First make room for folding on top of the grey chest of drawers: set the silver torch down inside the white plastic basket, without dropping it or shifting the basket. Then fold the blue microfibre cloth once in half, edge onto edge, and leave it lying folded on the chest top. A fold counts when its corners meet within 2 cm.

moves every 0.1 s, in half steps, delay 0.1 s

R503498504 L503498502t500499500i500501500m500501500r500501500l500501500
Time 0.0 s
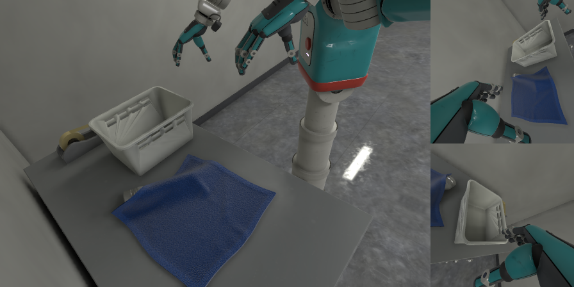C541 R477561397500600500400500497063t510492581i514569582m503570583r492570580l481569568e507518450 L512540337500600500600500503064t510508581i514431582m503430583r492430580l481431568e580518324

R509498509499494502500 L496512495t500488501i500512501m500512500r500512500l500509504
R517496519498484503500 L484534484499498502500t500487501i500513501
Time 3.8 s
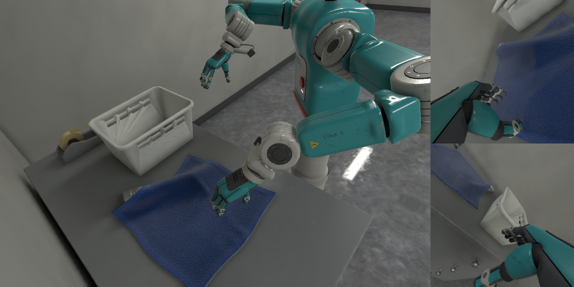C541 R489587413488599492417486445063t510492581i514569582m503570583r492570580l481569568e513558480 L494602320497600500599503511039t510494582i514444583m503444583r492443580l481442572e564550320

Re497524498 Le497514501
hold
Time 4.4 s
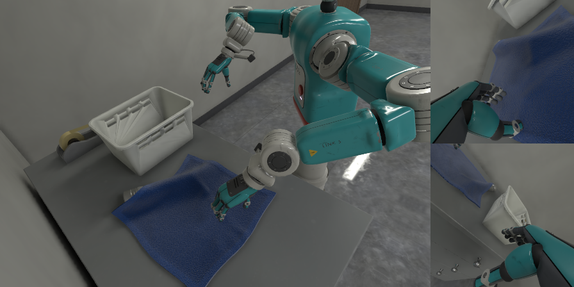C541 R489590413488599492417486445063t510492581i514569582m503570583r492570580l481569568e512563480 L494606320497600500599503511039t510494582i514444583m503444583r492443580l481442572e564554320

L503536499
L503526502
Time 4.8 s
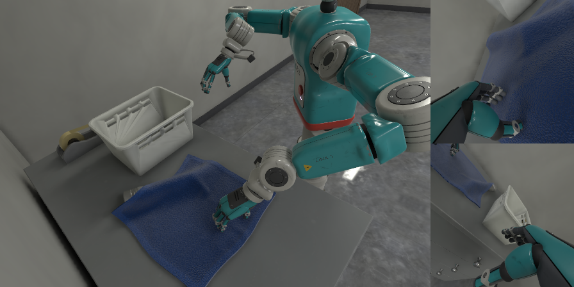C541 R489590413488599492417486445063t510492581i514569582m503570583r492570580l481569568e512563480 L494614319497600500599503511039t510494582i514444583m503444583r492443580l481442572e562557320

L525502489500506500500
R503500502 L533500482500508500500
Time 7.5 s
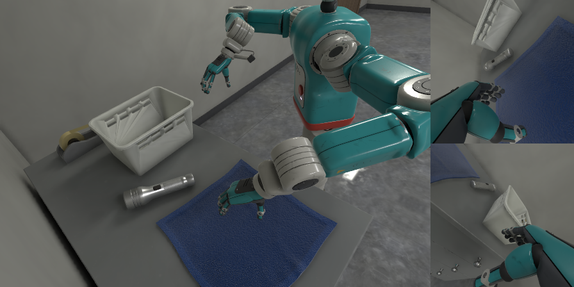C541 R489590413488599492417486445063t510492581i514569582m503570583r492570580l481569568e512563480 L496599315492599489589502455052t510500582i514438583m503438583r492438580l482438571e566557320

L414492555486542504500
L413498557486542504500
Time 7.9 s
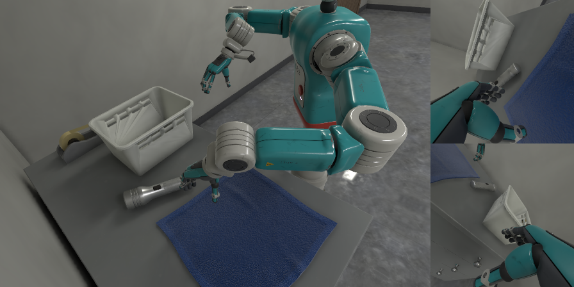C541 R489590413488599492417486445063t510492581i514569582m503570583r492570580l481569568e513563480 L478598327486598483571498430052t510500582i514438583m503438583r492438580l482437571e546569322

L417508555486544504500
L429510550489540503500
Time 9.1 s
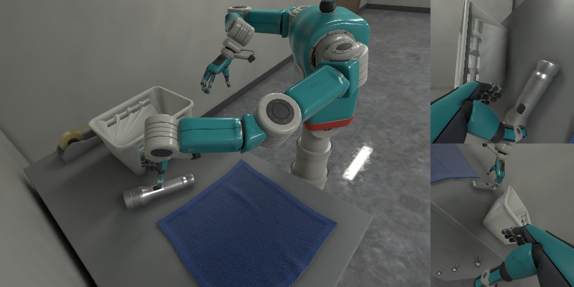C541 R489590413488599492417486445063t510492581i514569582m503570583r492570580l481569568e512563480 L453600341475594479535489407052t510500582i514438583m503438583r492438580l482437571e517570341

hold
hold
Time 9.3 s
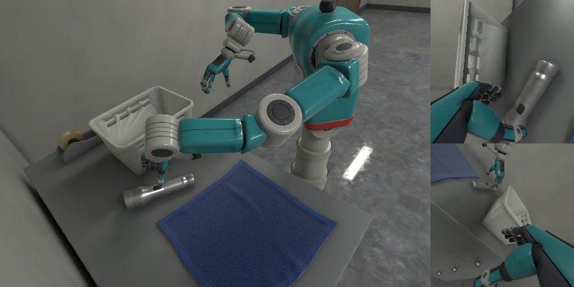C541 R489590413488599492417486445063t510492581i514569582m503570583r492570580l481569568e512563480 L454601341475594479535489407052t510500582i514438583m503438583r492438580l482437571e518570341

hold
L504520505502498501500
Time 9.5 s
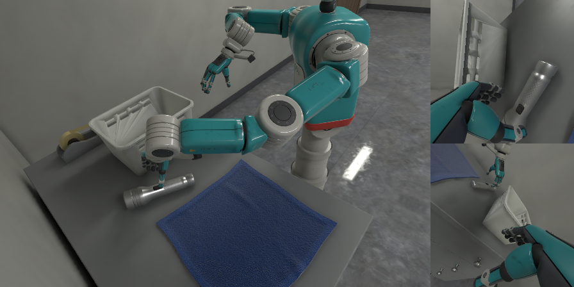C541 R489590413488599492417486445063t510492581i514569582m503570583r492570580l481569568e512563480 L454601341475594479536489407052t510500582i514438583m503438583r492438580l482437571e518570340

L504540505
L504548505502498501500
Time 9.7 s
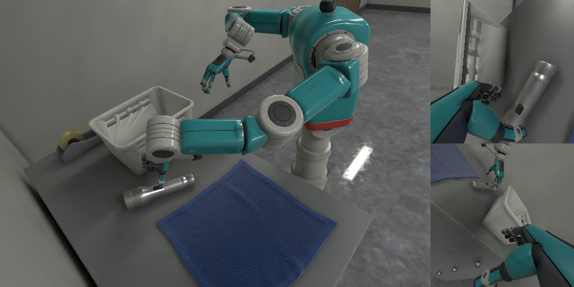C541 R489590413488599492417486445063t510492581i514569582m503570583r492570580l481569568e512563480 L454602341475595479536489407052t510500582i514438583m503438583r492438580l482437571e518571340

L504544505
L504534505
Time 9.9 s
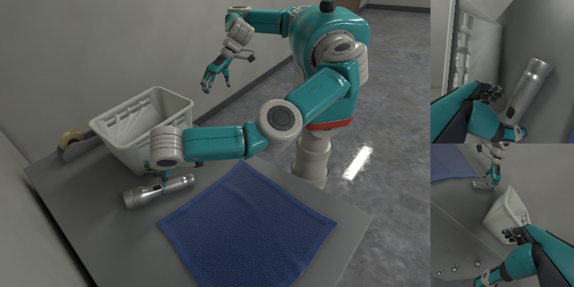C541 R489590413488599492417486445063t510492581i514569582m503570583r492570580l481569568e512563480 L454608341475595480537490407052t510500582i514438583m503438583r492438580l482437571e518574341

L504520505
L505508503
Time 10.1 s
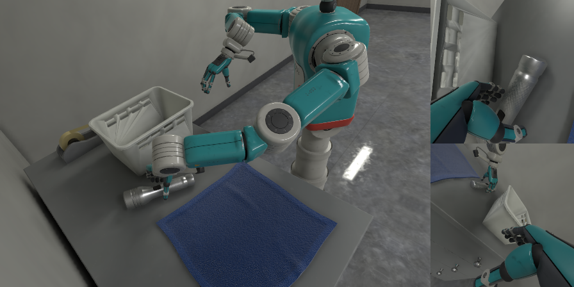C541 R489590413488599492417486445063t510492581i514569582m503570583r492570580l481569568e512563480 L453612341475595480537490408052t510500582i514438583m503438583r492438580l482437571e518575342

hold
L507498504
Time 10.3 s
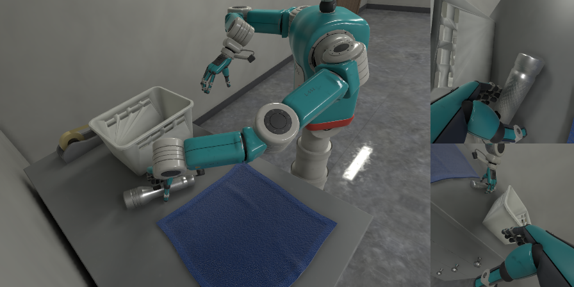C541 R489590413488599492417486445063t510492581i514569582m503570583r492570580l481569568e512563480 L453613341475595480537490408052t510500582i514438583m503438583r492438580l482437571e518576342

Lt500493501i500504500m500505500r500505500l500504501
hold
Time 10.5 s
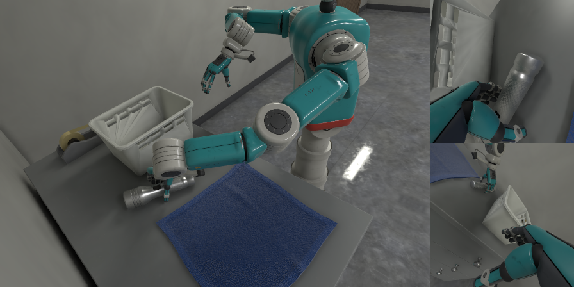C541 R489590413488599492417486445063t510492581i514569582m503570583r492570580l481569568e512563480 L453613341475595480537490408052t510500582i514438583m503438583r492438580l482437571e518576342

Lt500494500i500504500m500505500r500505500l500504501
Lt500497500i500504500m500505500r500505500l500506500
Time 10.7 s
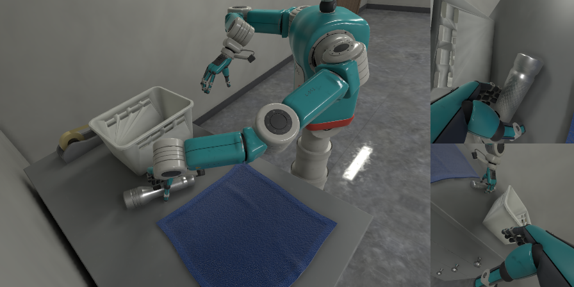C541 R489590413488599492417486445063t510492581i514569582m503570583r492570580l481569568e512563480 L453613341475595480537490408045t510496582i514441583m503442583r492441580l482441572e518576342

Lt500497500i500504500m500505500r500505500l500506500
Lt500496500i500504500m500505500r500505500l500505500
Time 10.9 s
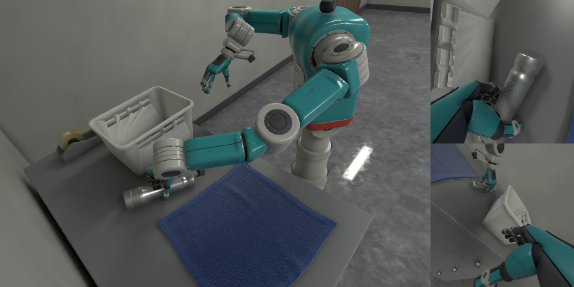C541 R489590413488599492417486445063t510492581i514569582m503570583r492570580l481569568e512563480 L453613341475595480537490408040t510493582i514443583m503444583r492444580l482443572e518576342

Li500504500m500505500r500505500l500506500
Lt500496500i500505500m500505500r500505500l500506500
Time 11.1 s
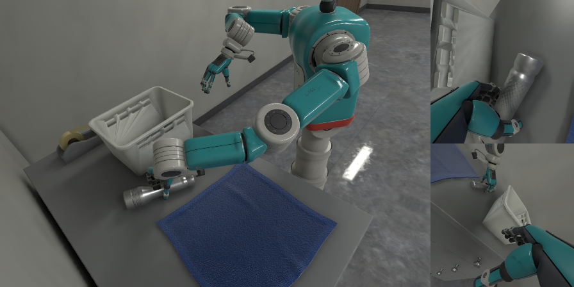C541 R489590413488599492417486445063t510492581i514569582m503570583r492570580l481569568e512563480 L453613341475595480537490408035t510491582i514446583m503447583r492447580l482447572e518576342

Lt500496500i500505500m500505500r500505500l500505500
Lt500495500i500506500m500505500r500505500l500505500
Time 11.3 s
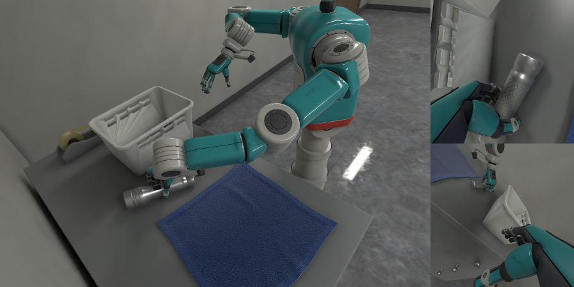C541 R489590413488599492417486445063t510492581i514569582m503570583r492570580l481569568e512563480 L453613341475595480537490408030t510489582i514448583m503450583r492450580l482451572e518576342

Lt500495500i500506500m500505500r500501500l500505500
Lt500500499i500506500m500500499l500505500
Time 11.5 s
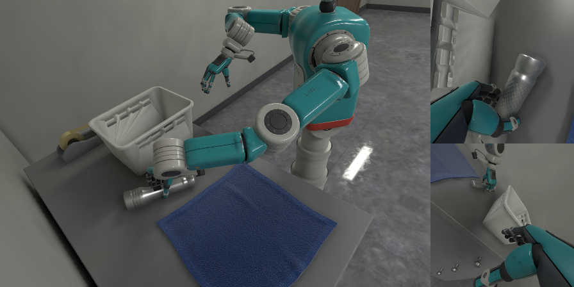C541 R489590413488599492417486445063t510492581i514569582m503570583r492570580l481569568e512563480 L453613341475595480537490408026t510488582i514452583m503453583r492452581l482454572e518576342

Lt500497499i500502499m500501499r500501500
Lt501479494i500510497m500506498r500503499
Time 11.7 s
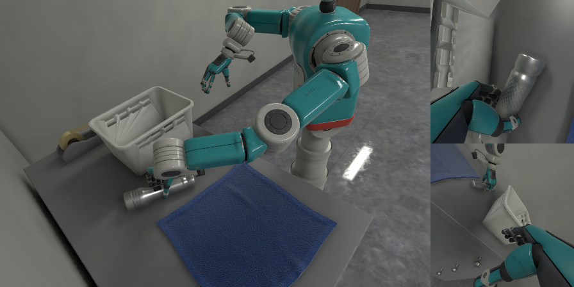C541 R489590413488599492417486445063t510492581i514569582m503570583r492570580l481569568e512563480 L453613341475595480537490408025t510488583i514454583m503453583r492452581l482457572e518576342

Lt504463482i499518492m500511496r500505499
Lt506457471i499524488m500514494r500507498l500503500
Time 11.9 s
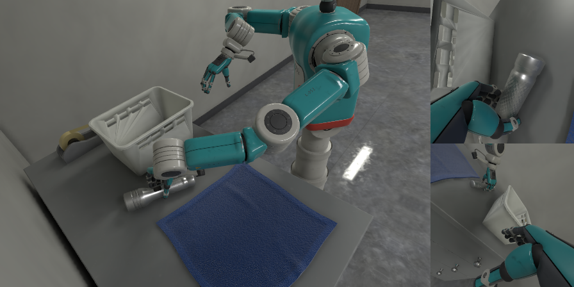C541 R489590413488599492417486445063t510492581i514569582m503570583r492570580l481569568e512563480 L453613341475595480537490408024t511487582i514455583m503454582r492453580l482458572e518576342

Lt505460473i500525488m501515494r501507498l501503499
Li501527487r501507498l501504499
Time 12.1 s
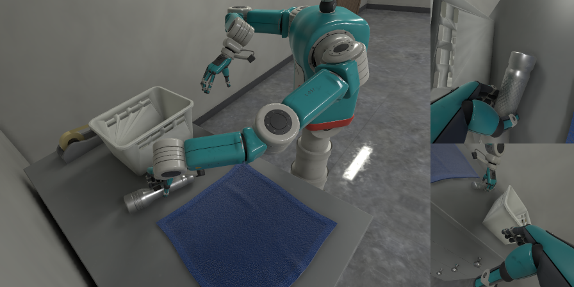C541 R489590413488599492417486445063t510492581i514569582m503570583r492570580l481569568e512563480 L453613341475595480537490408020t512484581i512454583m502454582r491454580l481459572e518576342

Lt502465475m502516493r501507498l502504499
Lt500466476
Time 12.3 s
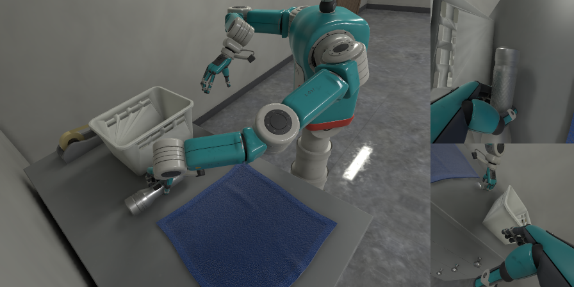C541 R489590413488599492417486445063t510492581i514569582m503570583r492570580l481569568e512563480 L453613341475595480537490408011t515479580i513458581m503457582r492456580l481460572e518576342

hold
hold
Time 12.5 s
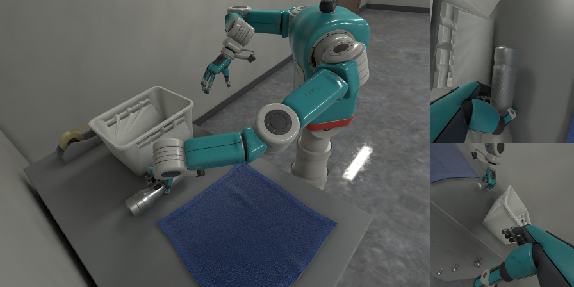C541 R489590413488599492417486445063t510492581i514569582m503570583r492570580l481569568e512563480 L453613341475595480537490408011t515479580i513459581m505458582r492457579l481461572e518576342

Lt499466476i500522489r500506498l503504499
L506496506
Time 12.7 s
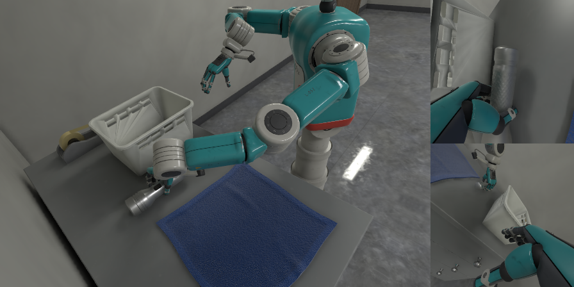C541 R489590413488599492417486445063t510492581i514569582m503570583r492570580l481569568e512563480 L453613341475595480537490408011t515479580i513459581m505458582r492457579l481461572e518576342

Lt498466476l504504499
hold
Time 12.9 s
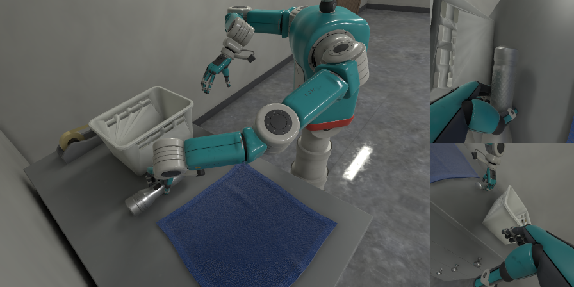C541 R489590413488599492417486445063t510492581i514569582m503570583r492570580l481569568e512563480 L453613341475595480537490408011t515479580i513459581m505458582r491457579l481461572e518576342

hold
L507470504t498466476m498513494l505503498
